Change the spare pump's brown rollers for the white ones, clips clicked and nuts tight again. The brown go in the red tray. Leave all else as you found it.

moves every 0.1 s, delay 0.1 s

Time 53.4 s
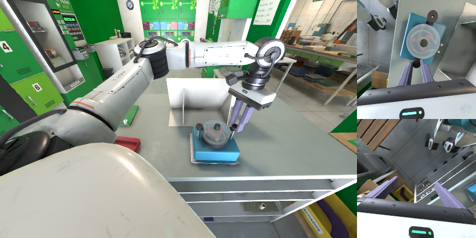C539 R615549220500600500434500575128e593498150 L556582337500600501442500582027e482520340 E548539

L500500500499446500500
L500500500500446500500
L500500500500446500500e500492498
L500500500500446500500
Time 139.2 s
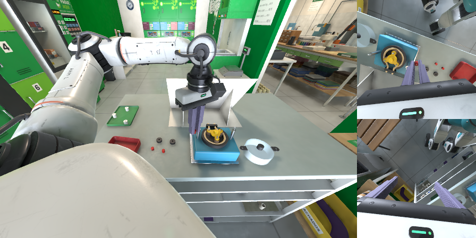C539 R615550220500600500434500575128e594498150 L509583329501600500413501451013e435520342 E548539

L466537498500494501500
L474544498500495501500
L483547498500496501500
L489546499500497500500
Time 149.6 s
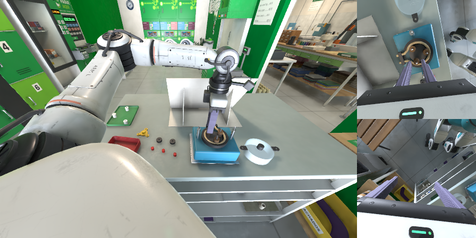C539 R615549220500600500434500575128e593498150 L532588341500600500482500402033e457517344 E548539

L499506500
L499511500
L500512501
L500510501500500500480
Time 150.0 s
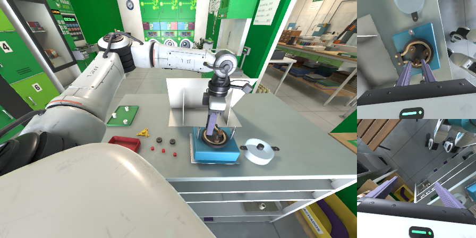C539 R615549220500600500434500575128e593498150 L532592341500600500482500402033e457518344 E548539

L500506500
L500503500
hold
hold
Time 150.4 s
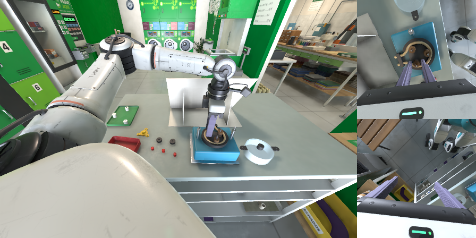C539 R615549220500600500434500575128e593498150 L532594341500600500482500402021e458519345 E548539

hold
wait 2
L500493500500500500490
L500485500
L500477500
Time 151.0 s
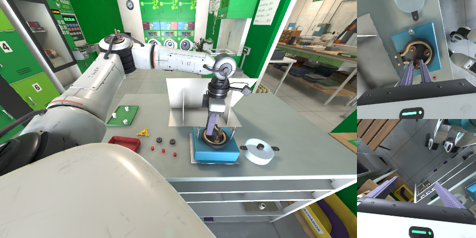C539 R615549220500600500434500575128e593498150 L532591341500600500482500402021e457518344 E548539

L499472500
L492470499
L483471498e484488496
L468478498
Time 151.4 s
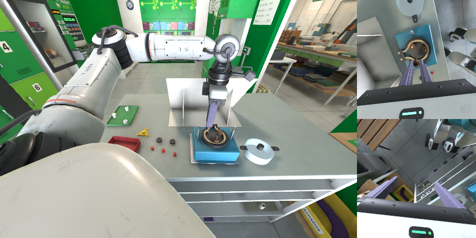C539 R615549220500600500434500575128e593498150 L528578341500600500482500402020e453514343 E548539

L455487497
L447496496
L445502496
L445507496
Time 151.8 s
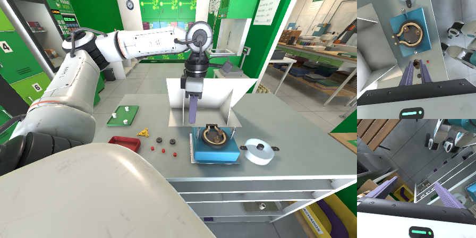C539 R615549220500600500434500575128e594498150 L507575340501600501482501402020e432519341 E548539

L445511496
L445514496
L446515496
L446517496
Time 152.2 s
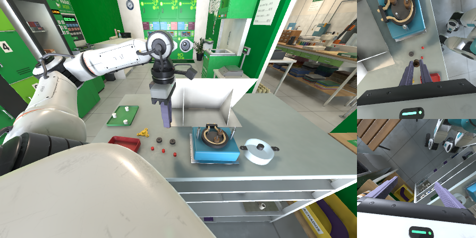C539 R615549220500600500434500575128e594498150 L483580338501600500482501402020e410534333 E548539

L446518496
L447520496
L449522497
L450525497e468524450
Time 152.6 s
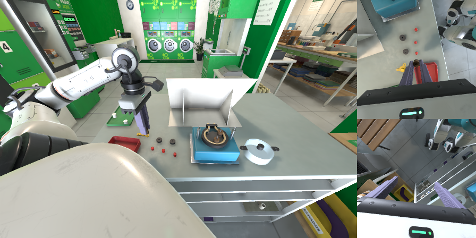C539 R615549220500600500434500575128e594498150 L460589337501600500482500402020e394552316 E548539

L453526497e470508447
L463525497e476496454
L475522499e484489467
L488514500e491489482
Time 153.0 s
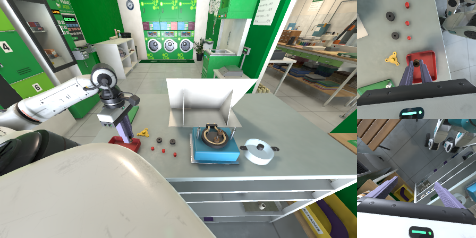C539 R615549220500600500434500575128e594498150 L444600336500600500482500402020e383552297 E548539

L496507500e496493492
Le499495498
L500501500
hold
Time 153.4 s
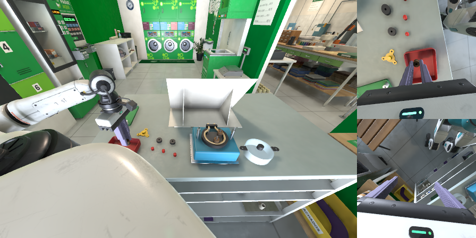C539 R615550220500600500434500575128e594498150 L443602336500600500482500402020e382550295 E548539

hold
L499508501e498494497
L497517503e497489495
L496521504
L497520503
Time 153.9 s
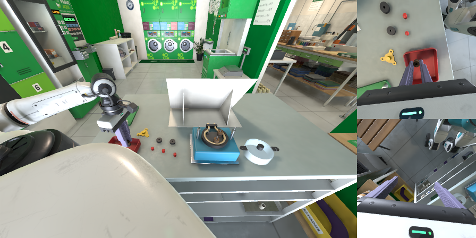C539 R615550220500600500434500575128e594498150 L442607336500600500482500402020e381547293 E548539

L498513502
L499506501500500500510
hold
hold
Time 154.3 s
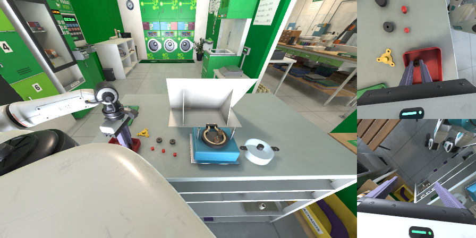C539 R615550220500600500434500575128e594498150 L442612337500600500482500402020e381547293 E548539

hold
hold
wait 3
L500498500
L499495500500499500503
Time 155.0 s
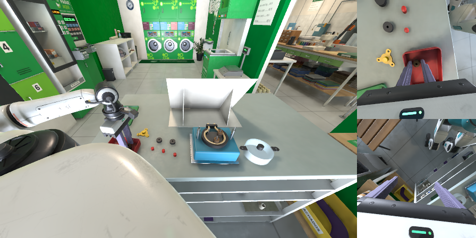C539 R615550220500600500434500575128e594498150 L442612337500600500482500402030e381547293 E548539

L498486504500497500500
L496477510500494500500
L491475521500492500500e504501511
L486478532500490500500e505494515
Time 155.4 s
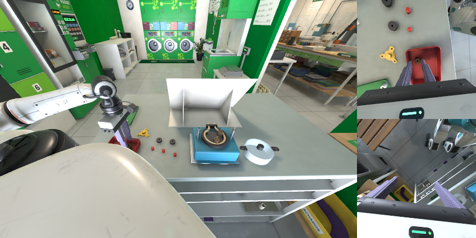C539 R615550220500600500434500575128e593499150 L440604340500600500488500401033e382546295 E548539

L483484540500490500500e504487515
L481491543500491500500e506489517
L480497545501491501500e508495519
L480502546501491501500e509497520
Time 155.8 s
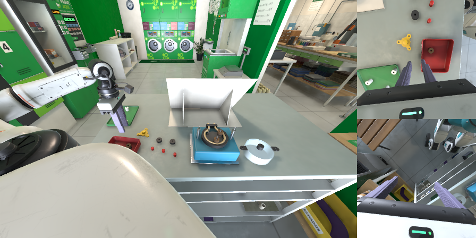C539 R615550220500600500434500575128e594498150 L433598358501600499503499400033e385542303 E548539

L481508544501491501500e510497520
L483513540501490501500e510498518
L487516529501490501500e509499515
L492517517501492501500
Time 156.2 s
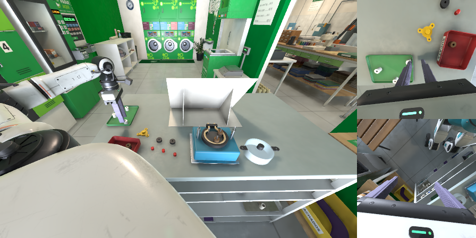C539 R615549220500600500434500575128e593498150 L425602376500600499518499402033e389541312 E548539

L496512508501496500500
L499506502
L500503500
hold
